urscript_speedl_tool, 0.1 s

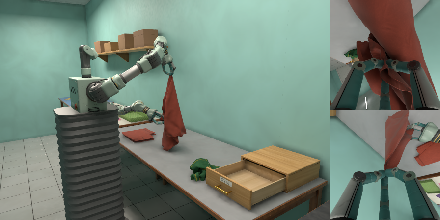R 45 91 1813, 32 91 28, -72 4 69, 0, tips 0 -7 142, 8 3 143, -6 2 142. L -15 451 1817, 84 47 -28, 32 0 95, 2, tips 0 10 141, 7 -4 139, -7 -4 139. Base. Camera 691, 0 20 98, 100 3 0

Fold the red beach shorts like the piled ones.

speedl(in_tool([0.000, 0.000, 0.000, 0.00, 0.00, 0.00]), a=5) # right
rq_move(204) # right
set_thumb([0.000, 0.000, 0.000]) # right
set_index([0.000, 0.000, 0.000]) # right
set_middle([0.000, 0.000, 0.000]) # right
speedl(in_tool([0.000, 0.000, 0.000, 0.00, 0.00, 0.00]), a=5) # left
rq_move(229) # left
set_thumb([0.000, -0.011, -0.005]) # left
set_index([-0.018, 0.006, -0.004]) # left
set_middle([0.010, 0.005, -0.011]) # left
set_base([0.000, 0.000, 0.00])
